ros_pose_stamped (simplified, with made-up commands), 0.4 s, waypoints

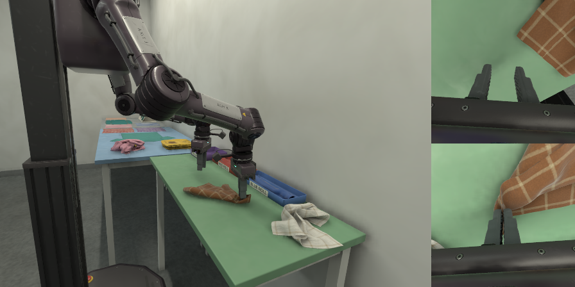R 467 -252 37, 8 0 -100, 17 98 2, 2. L 410 -6 69, 0 1 -100, -68 -73 -1, 33. Base. Camera 69 -855 365, 42 88 -21, 91 -42 3
right_pose: {position: {x: 0.4667, y: -0.2519, z: 0.0370}, orientation: {x: 0.087, y: 0.995, z: 0.005, w: 0.040}}
right_gripper: {position: 0.0025}
left_pose: {position: {x: 0.4105, y: -0.0060, z: 0.0686}, orientation: {x: -0.931, y: 0.364, z: 0.001, w: 0.003}}
left_gripper: {position: 0.0328}
base: {forward: 0.0000, left: 0.0000, turn_left: 0.000}

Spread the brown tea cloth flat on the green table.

right_pose: {position: {x: 0.4667, y: -0.2518, z: 0.0368}, orientation: {x: 0.089, y: 0.995, z: 0.005, w: 0.045}}
right_gripper: {position: 0.0000}
left_pose: {position: {x: 0.4173, y: -0.0679, z: 0.0527}, orientation: {x: -0.954, y: 0.300, z: 0.002, w: 0.001}}
left_gripper: {position: 0.0358}
base: {forward: 0.0000, left: -0.0006, turn_left: 0.000}
